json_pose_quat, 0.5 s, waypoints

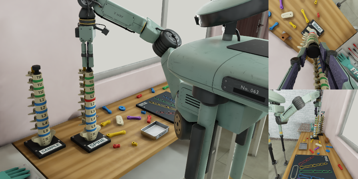R 684 121 396, 0 0 -100, -74 67 0, 30. Base. Camera -213 674 720, 68 -62 -39, -66 -75 3
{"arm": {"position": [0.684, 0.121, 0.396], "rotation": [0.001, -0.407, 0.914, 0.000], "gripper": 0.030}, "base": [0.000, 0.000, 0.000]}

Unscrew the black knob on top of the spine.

{"arm": {"position": [0.684, 0.121, 0.398], "rotation": [0.003, -0.428, 0.904, 0.000], "gripper": 0.045}}
